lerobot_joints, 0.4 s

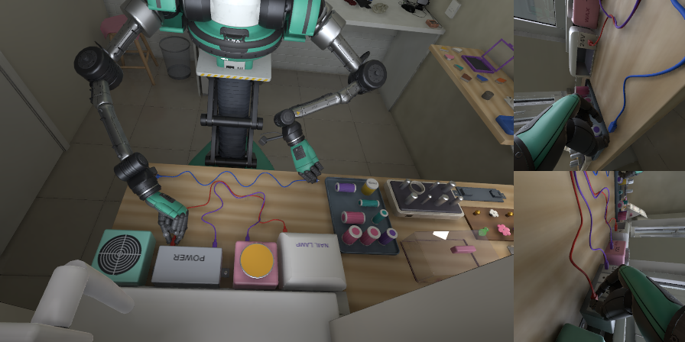R joints 64 38 -72 72 94 -25 -94, 673 -128 41, 72 0 -69, 0 100 0, 0, tips 19 37 124, 16 57 125, 7 45 63, -11 43 56, -22 42 51. L joints 45 57 -72 124 1 -99 52, 426 293 37, -2 67 -75, -100 -3 0, 13, tips 15 -27 124, 15 -67 125, 6 -44 74, -10 -40 66, -21 -39 60. Torso joints 229. Base. Camera 934 36 730, -59 7 -80, 0 100 9
{"right_j1.pos": 63.9, "right_j2.pos": 38.3, "right_j3.pos": -72.0, "right_j4.pos": 72.3, "right_j5.pos": 94.4, "right_j6.pos": -25.0, "right_j7.pos": -94.1, "right_grip.pos": 0, "right_thumb_x.pos": 18.7, "right_thumb_y.pos": 36.8, "right_thumb_z.pos": 124.4, "right_index_x.pos": 16.0, "right_index_y.pos": 56.9, "right_index_z.pos": 124.7, "right_middle_x.pos": 6.8, "right_middle_y.pos": 44.9, "right_middle_z.pos": 62.6, "right_ring_x.pos": -10.6, "right_ring_y.pos": 43.1, "right_ring_z.pos": 55.8, "right_little_x.pos": -22.1, "right_little_y.pos": 41.6, "right_little_z.pos": 50.8, "left_j1.pos": 45.0, "left_j2.pos": 57.3, "left_j3.pos": -72.2, "left_j4.pos": 123.6, "left_j5.pos": 0.9, "left_j6.pos": -99.3, "left_j7.pos": 51.5, "left_grip.pos": 14, "left_thumb_x.pos": 15.1, "left_thumb_y.pos": -26.9, "left_thumb_z.pos": 124.2, "left_index_x.pos": 15.2, "left_index_y.pos": -66.6, "left_index_z.pos": 125.0, "left_middle_x.pos": 6.3, "left_middle_y.pos": -43.7, "left_middle_z.pos": 73.9, "left_ring_x.pos": -10.1, "left_ring_y.pos": -40.5, "left_ring_z.pos": 66.2, "left_little_x.pos": -21.3, "left_little_y.pos": -39.4, "left_little_z.pos": 59.6, "t1.pos": 229.5, "forward.pos": 0.0, "left.pos": 0.0, "turn_left.pos": 0.0}

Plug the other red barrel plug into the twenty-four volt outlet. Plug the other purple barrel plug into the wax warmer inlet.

{"right_j1.pos": 62.1, "right_j2.pos": 37.6, "right_j3.pos": -69.1, "right_j4.pos": 70.4, "right_j5.pos": 98.5, "right_j6.pos": -25.7, "right_j7.pos": -102.4, "right_grip.pos": 0, "right_thumb_x.pos": 20.4, "right_thumb_y.pos": 69.8, "right_thumb_z.pos": 108.4, "right_index_x.pos": 22.5, "right_index_y.pos": 26.1, "right_index_z.pos": 108.1, "right_middle_x.pos": 6.8, "right_middle_y.pos": 45.0, "right_middle_z.pos": 62.6, "right_ring_x.pos": -10.8, "right_ring_y.pos": 43.3, "right_ring_z.pos": 55.4, "right_little_x.pos": -21.6, "right_little_y.pos": 41.2, "right_little_z.pos": 51.2, "left_j1.pos": 45.0, "left_j2.pos": 57.2, "left_j3.pos": -72.2, "left_j4.pos": 123.4, "left_j5.pos": 0.9, "left_j6.pos": -99.3, "left_j7.pos": 51.4, "left_grip.pos": 13, "left_thumb_x.pos": 15.1, "left_thumb_y.pos": -27.0, "left_thumb_z.pos": 124.2, "left_index_x.pos": 15.0, "left_index_y.pos": -66.2, "left_index_z.pos": 124.9, "left_middle_x.pos": 6.2, "left_middle_y.pos": -43.3, "left_middle_z.pos": 73.7, "left_ring_x.pos": -10.1, "left_ring_y.pos": -40.4, "left_ring_z.pos": 66.2, "left_little_x.pos": -21.0, "left_little_y.pos": -39.5, "left_little_z.pos": 59.6, "t1.pos": 229.4, "forward.pos": 0.2, "left.pos": -0.1, "turn_left.pos": 0.0}
